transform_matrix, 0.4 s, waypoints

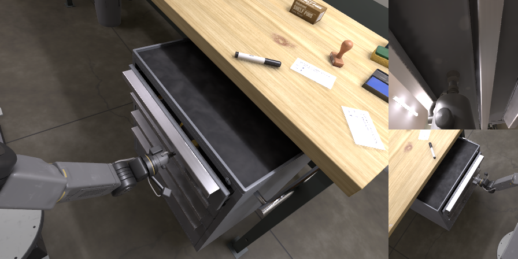R 650 -258 28, 100 0 0, 0 0 -100, 40. Camera 352 -565 651, 47 44 -77, 81 -55 18
matrix: 0.005 0.000 1.000 0.650 -1.000 0.004 0.005 -0.258 -0.004 -1.000 0.000 0.028; gripper: 0.040

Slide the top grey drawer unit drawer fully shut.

matrix: 0.003 -0.002 1.000 0.673 -1.000 0.004 0.003 -0.258 -0.004 -1.000 -0.002 0.028
